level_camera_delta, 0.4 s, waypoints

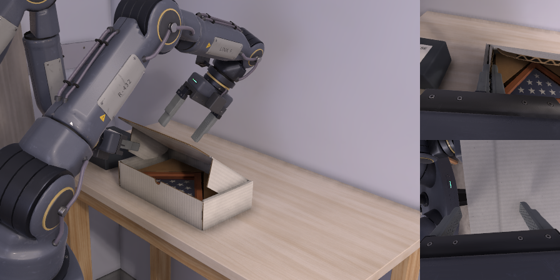R -54 398 1150, -59 80 -10, 60 52 60, 104. L -180 491 1276, 64 41 65, 73 -4 -69, 2. Base. Camera 598, 1 35 94, 100 -2 0

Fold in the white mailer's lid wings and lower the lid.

R488519497501500499500 L501500500500500500498 B500500500
